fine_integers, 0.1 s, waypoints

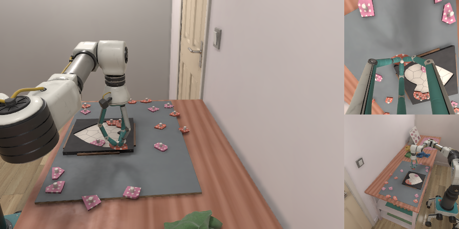R 535 -182 72, 0 0 -100, -48 88 0, 7, tips 0 -9 199, 9 5 199, -9 5 199. Base. Camera 456 -969 535, 29 86 -42, 95 -30 4
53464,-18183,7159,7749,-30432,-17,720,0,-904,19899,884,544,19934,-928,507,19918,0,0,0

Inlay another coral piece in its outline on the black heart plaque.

54073,-14691,7148,17580,-26061,73,0,0,98,19501,-366,-308,19385,323,-142,19367,3,-2,0
